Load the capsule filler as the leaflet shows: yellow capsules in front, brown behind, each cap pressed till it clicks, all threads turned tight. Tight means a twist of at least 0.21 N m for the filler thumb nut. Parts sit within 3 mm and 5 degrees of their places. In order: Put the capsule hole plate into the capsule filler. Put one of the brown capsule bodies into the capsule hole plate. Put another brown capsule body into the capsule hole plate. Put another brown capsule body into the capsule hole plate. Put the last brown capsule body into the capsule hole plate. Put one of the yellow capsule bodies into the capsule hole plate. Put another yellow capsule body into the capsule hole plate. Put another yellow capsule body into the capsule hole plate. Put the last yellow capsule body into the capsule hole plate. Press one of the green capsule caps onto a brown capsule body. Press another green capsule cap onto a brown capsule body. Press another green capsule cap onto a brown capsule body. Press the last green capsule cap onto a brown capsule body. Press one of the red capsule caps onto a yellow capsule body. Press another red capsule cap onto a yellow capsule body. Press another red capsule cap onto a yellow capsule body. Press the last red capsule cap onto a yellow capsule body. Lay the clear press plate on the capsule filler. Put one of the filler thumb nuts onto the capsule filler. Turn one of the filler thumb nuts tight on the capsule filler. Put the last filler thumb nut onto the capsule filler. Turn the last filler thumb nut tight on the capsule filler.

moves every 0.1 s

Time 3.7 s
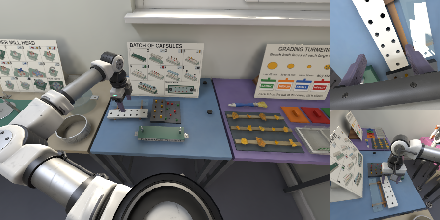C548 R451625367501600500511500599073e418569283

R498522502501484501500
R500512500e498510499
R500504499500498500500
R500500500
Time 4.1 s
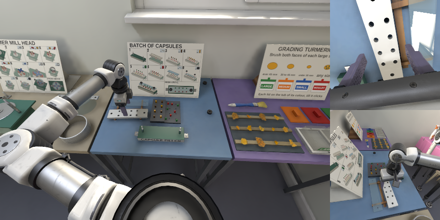C548 R450632367500600500497500600073e417573283

hold
R500501500
R499506500
R499512500
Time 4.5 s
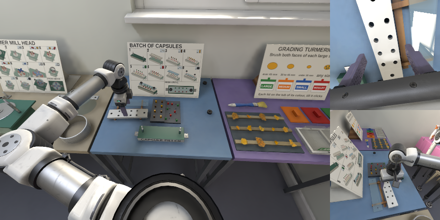C548 R450633367500600500497500600073e417573283

R499517500
R499519500
R499518500
R500514501
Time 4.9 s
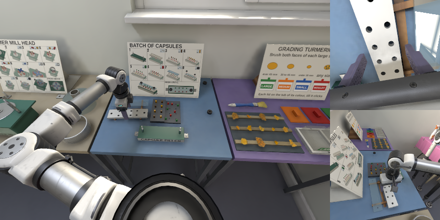C548 R450640367501600500497500600073e418577283

hold
R500502500
R500500500500500500468
hold
hold
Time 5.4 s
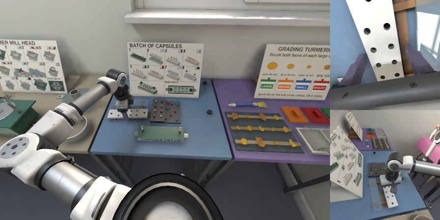C548 R450642367501600500497500600072e418578283

hold
hold
hold
R500498500
R500490500
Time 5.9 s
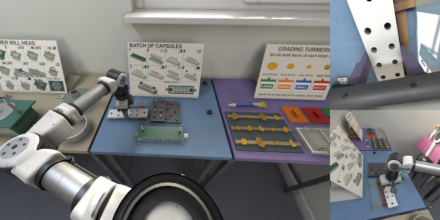C548 R450642367501600500497500600055e418578283

R501480499
R504467497
R510459493500501500500
R524468484500502500500
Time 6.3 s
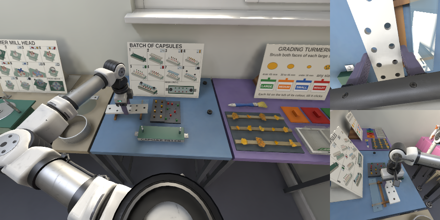C548 R452629366500600500497500600055e417571283

R538483475500502500500
R544494470500502500500
R545499469500502500500
R546500469500502500500e501502503
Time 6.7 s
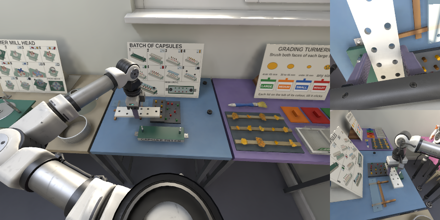C548 R470625354500600501500499600055e417568281

R547500469499502500500
R546501469499502500500
R543501471500502499500
R533501478500502499500
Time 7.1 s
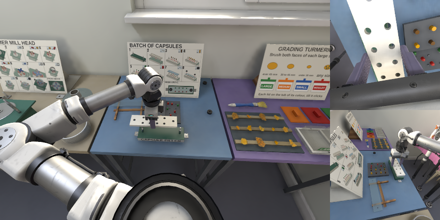C548 R489625341500600501503499600055e418568285

R523502485
R512502493
hold
hold
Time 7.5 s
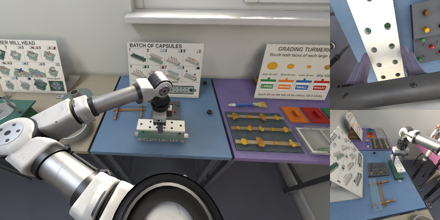C548 R495625337501600500504500600055e420568288

hold
R500502500
R500505500
R500511500
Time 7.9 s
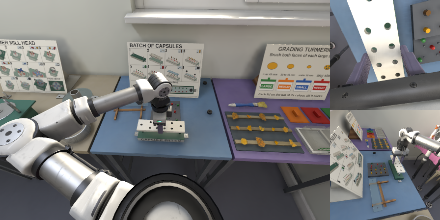C548 R495627337501600500504500600055e420569288

R500515500
R500515500
R499512500
R500507500
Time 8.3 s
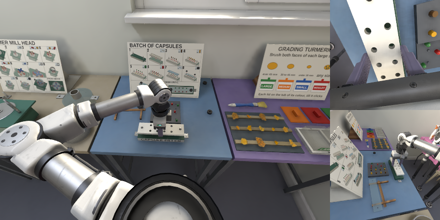C548 R495633337501600500504500600055e420572288

R500502500
hold
hold
R500506500
R500512501
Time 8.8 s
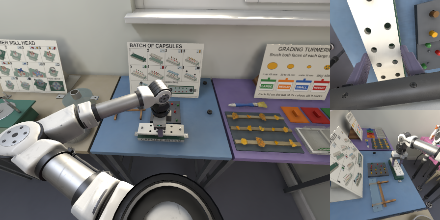C548 R495634337501600500504499600055e420572288

R500513501
R500511500500500500514
R500506500
hold
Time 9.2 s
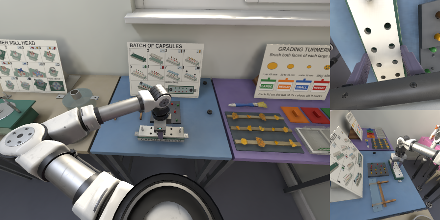C548 R495639337501600500504500600055e420574288

hold
hold
hold
R500499500
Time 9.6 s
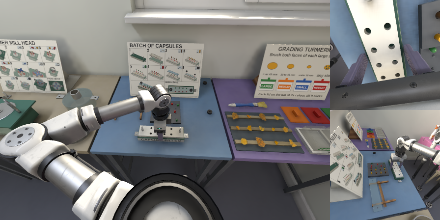C548 R495639337501600500504500600069e420574288

R500491500500502500500
R499482501500506500500e499495500
R498477505500517500500
R496476510500530500460
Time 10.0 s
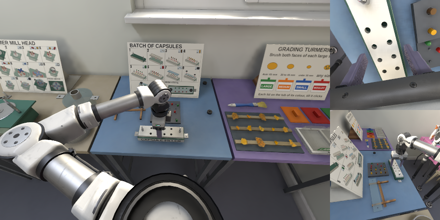C548 R495633338501600500516499599069e420572288

R494480517500536500460
R491485522500537500460
R490492526500537500460
R489497527500537501469
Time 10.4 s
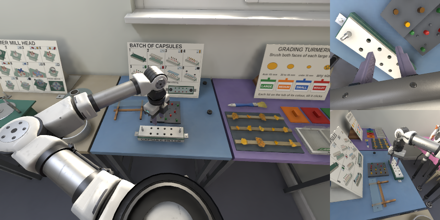C548 R491626347501600500565499576032e421569290

R489500528500537501500
R489502527500537500500
R490509524500537500500
R492517519501536500500
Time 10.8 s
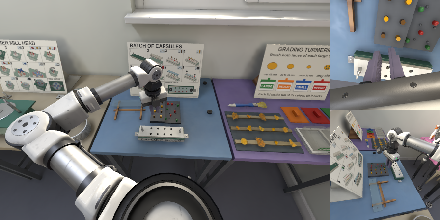C548 R487627359500600500595500530016e423571295

R496520511501530500500
R498519505501522500500
R500512501500512500500e500510500
R500504500500504500500
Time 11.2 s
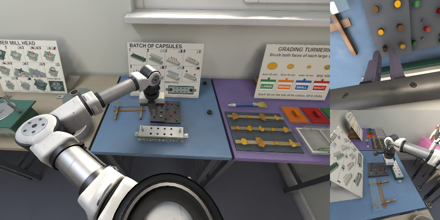C548 R485635362501600500600499496016e424575296

R500500500
hold
R500501500
R500505500
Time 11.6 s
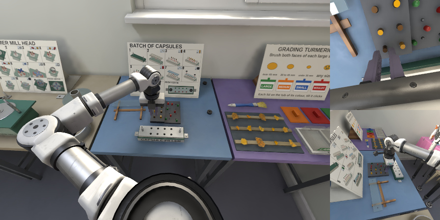C548 R485635362501600500600499496016e424576296

R500510500
R500512501
R500511501
R500507500
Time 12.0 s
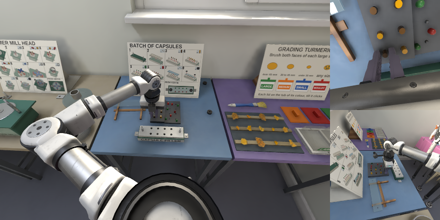C548 R486640362501600500600499496016e424578296

hold
hold
R500500500500500501494
hold
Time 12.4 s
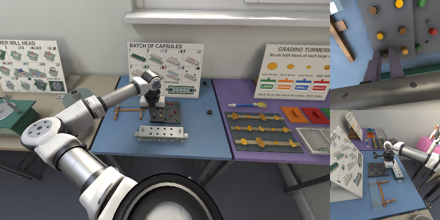C548 R485641362500600500600500496016e424578296

hold
hold
hold
R500500500500500499497
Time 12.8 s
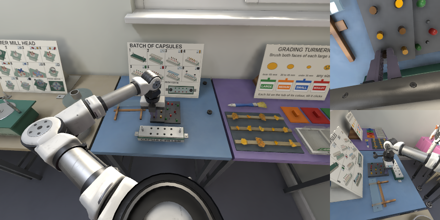C548 R485640362500600500600500496007e424578296

hold
R500500500500500500500
R500498500
R500492500500500500497
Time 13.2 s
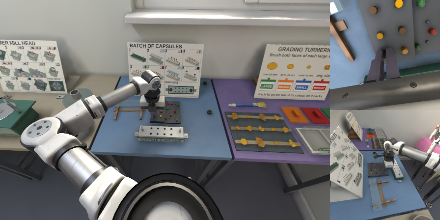C548 R485640362500600500600500496006e424578296

R500483500
R500471497
R500463490
R498467475
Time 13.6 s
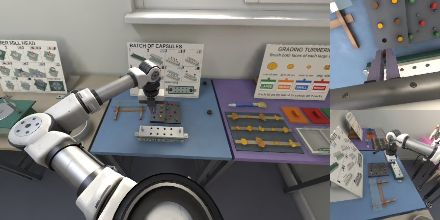C548 R485627359501600501600499496006e423572294

R496479461
R495499458
R496517463
R498524478
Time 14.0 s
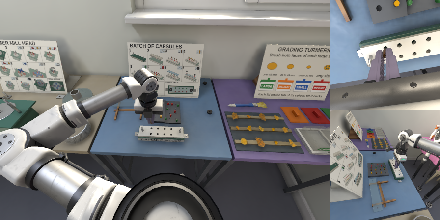C548 R484628342501600501600499496006e417571282

R499521492e497513495
R499512499e500510499
R500505500
hold
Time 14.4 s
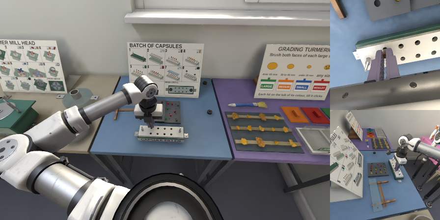C548 R484632342501600500600499496006e416574281

hold
R500503500
R500507500
R500509500
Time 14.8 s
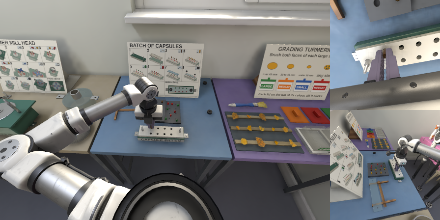C548 R484634342501600500600499496006e417575281

R500508500
R500505500
hold
hold
R500500500500500501509
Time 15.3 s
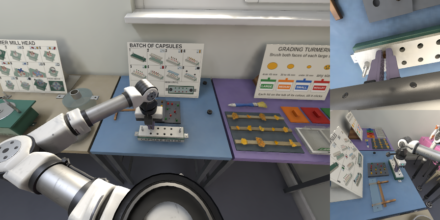C548 R484636342501600500600499496006e417576281

hold
hold
hold
hold
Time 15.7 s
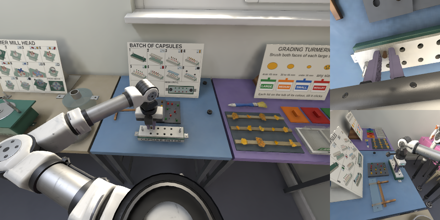C548 R484636342500600500600500496015e417576281

hold
R500498500
R500491500
R501483503
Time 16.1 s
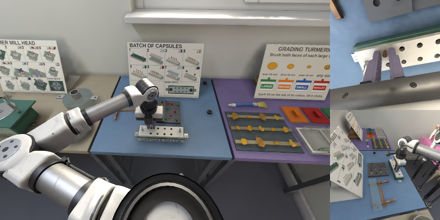C548 R484634342500600500600500496015e417575281

R507477516
R513476531
R518485543
R519496549500501499500
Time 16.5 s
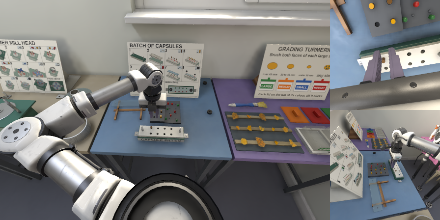C548 R488626353500600500600500496015e422570293

R519508547
R516517540
R510522524
R503521510
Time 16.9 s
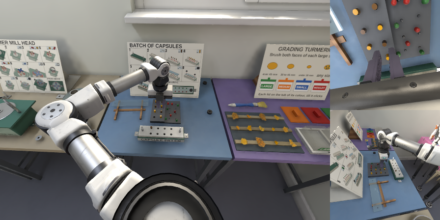C548 R495631370500600499600500495015e431573306

R500513502
R500505500
hold
hold
